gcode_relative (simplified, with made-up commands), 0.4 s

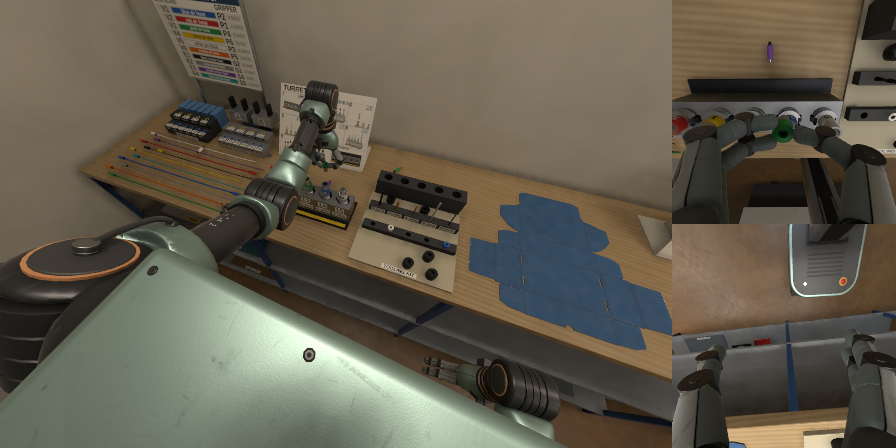R 226 -258 47, 1 0 -100, 1 100 0, 126, tips 0 -75 146, 12 74 147, -12 74 147. L 644 304 197, 0 0 -100, 0 -100 0, 14, tips 0 17 129, 12 -14 131, -12 -14 130. Base. Head 24 57. Camera 121 28 737, 50 23 -84, 41 -91 0

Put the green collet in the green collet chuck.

T1 G91 G1 X-1.1 Y1.1 Z0.2 A-0.1 B-0.1 C0.0 S126.1
T2 G91 G1 X-2.2 Y0.0 Z0.3 A-0.1 B-0.1 C0.0 S0.0
M100 (base) -25.3 23.8 3.3
